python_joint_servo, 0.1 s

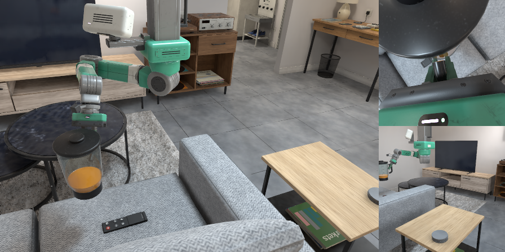R joints 43 92 -80 132 86 -67 26, 367 231 769, 20 48 -85, 91 -42 -2, 18. Torso joints 65. Base. Camera 394 1144 1363, -36 -78 -50, -92 40 4
arm.servo_j([0.755, 1.606, -1.391, 2.309, 1.501, -1.176, 0.460])
arm.gripper.move(0.018)
torso.move(0.065)
base.move(0.000, 0.000, 0.000)

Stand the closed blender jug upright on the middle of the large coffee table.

arm.servo_j([0.926, 1.588, -1.408, 2.297, 1.457, -1.166, 0.478])
arm.gripper.move(0.000)
